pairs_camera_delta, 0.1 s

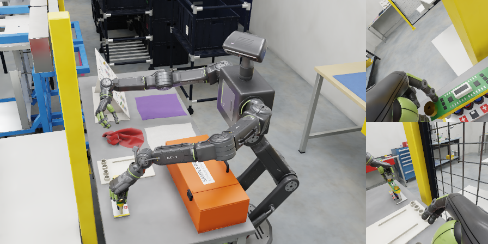R -346 8 1987, 52 85 -5, -61 32 -73, 40, tips 15 19 125, 24 74 125, 7 74 125, -10 40 66, -22 39 59. L -252 306 1627, -3 83 55, 96 -14 26, 4, tips -2 -33 125, 32 -60 125, 6 -44 75, -10 -41 67, -21 -40 60. Base. Camera 1257, 3 -83 -55

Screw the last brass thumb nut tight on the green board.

R: position x=+0 y=+0 z=+0 grip=+1 thumb thumb_x=+0 thumb_y=+0 thumb_z=+0 middle middle_x=+0 middle_y=+0 middle_z=+0 ring ring_x=+0 ring_y=+0 ring_z=+0 little little_x=+0 little_y=+0 little_z=-1 | L: position x=+0 y=+0 z=+0 grip=+10 thumb thumb_x=+9 thumb_y=+8 thumb_z=+0 index index_x=-9 index_y=-8 index_z=+0 middle middle_x=+0 middle_y=+0 middle_z=-1 ring ring_x=+0 ring_y=+0 ring_z=-1 little little_x=+0 little_y=+0 little_z=+0 | base forward=+0 left=+0 turn_left=+0.0
